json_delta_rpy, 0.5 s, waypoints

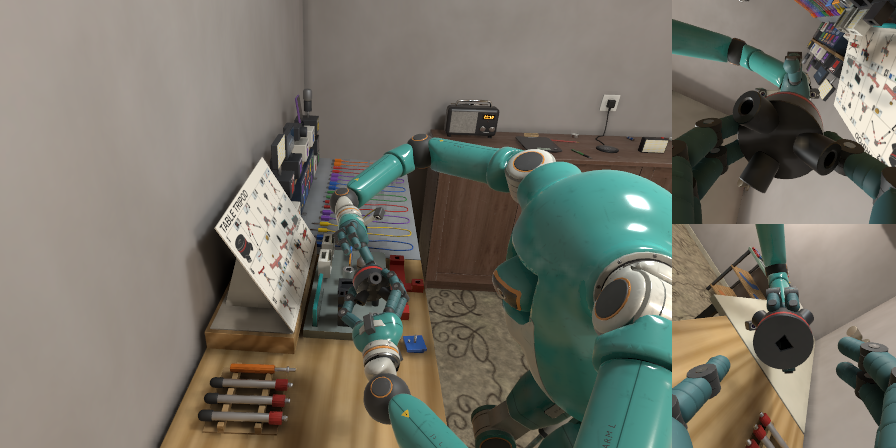R 449 -30 243, -23 97 -11, 49 22 84, 89, tips 0 -54 145, 12 52 147, -12 52 147. L 434 41 236, 13 -98 17, 88 3 -48, 58, tips 0 37 144, 12 -39 147, -12 -37 147. Base. Camera 453 751 747, 6 -88 -47, -100 -8 1

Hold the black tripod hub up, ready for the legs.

{"right": {"position": {"x": -13.6, "y": 54.7, "z": -6.1}, "rotation": {"roll": 1.3, "pitch": 1.2, "yaw": 2.5}, "thumb": {"thumb_x": 0.0, "thumb_y": 0.4, "thumb_z": 0.8}, "index": {"index_x": 0.0, "index_y": 0.4, "index_z": 0.0}, "middle": {"middle_x": 0.0, "middle_y": 0.4, "middle_z": 0.0}}, "left": {"position": {"x": -0.8, "y": 0.2, "z": 0.9}, "grip": 0.34, "thumb": {"thumb_x": 0.0, "thumb_y": -22.9, "thumb_z": -4.0}, "index": {"index_x": 0.0, "index_y": 24.1, "index_z": -5.3}, "middle": {"middle_x": 0.0, "middle_y": 25.4, "middle_z": -6.2}}, "base": {"forward": 0.0, "left": -0.1, "turn_left": 0.0}}
